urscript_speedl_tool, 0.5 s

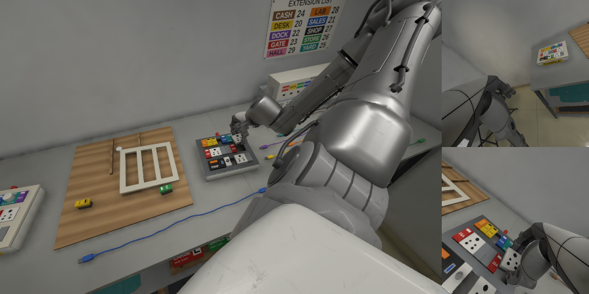R 74 533 573, 0 100 1, -39 -1 92, 41, tips 14 21 134, 26 77 135, 7 78 135, -11 46 60. L -623 331 -311, 0 100 0, 79 0 -61, 104, tips 9 10 133, 25 -112 135, 6 -113 135, -11 -113 131. Base. Head -52 46. Camera 642, 0 72 70, 100 0 0

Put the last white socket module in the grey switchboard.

speedl(in_tool([-0.014, -0.011, 0.012, 0.00, 0.00, 0.20]), a=5) # right
rq_move(191) # right
set_thumb([0.000, 0.000, 0.000]) # right
set_index([0.000, 0.000, 0.000]) # right
set_middle([0.000, 0.000, 0.000]) # right
set_ring([0.000, 0.000, 0.000]) # right
speedl(in_tool([0.000, -0.001, 0.000, 0.00, 0.00, 0.00]), a=5) # left
rq_move(0) # left
set_thumb([0.000, 0.000, 0.000]) # left
set_index([0.000, 0.000, 0.000]) # left
set_middle([0.000, 0.000, 0.000]) # left
set_ring([0.000, 0.000, 0.000]) # left
set_base([0.000, 0.000, 0.000])
set_head([0.00, 0.00])
